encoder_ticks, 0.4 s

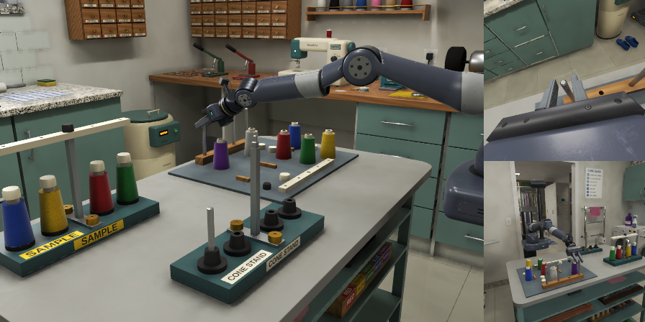R joints -11 83 17 -27 25 32, 921 124 941, 84 -3 -53, -4 -100 0, 28. Torso joints 522. Base. Camera -32 1207 1274, 56 -77 -31, -81 -59 -1
1922,2994,2242,1739,2335,2414,28,522,0,0,2048

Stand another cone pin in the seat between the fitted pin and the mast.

1922,3002,2244,1728,2326,2426,28,522,0,0,2048
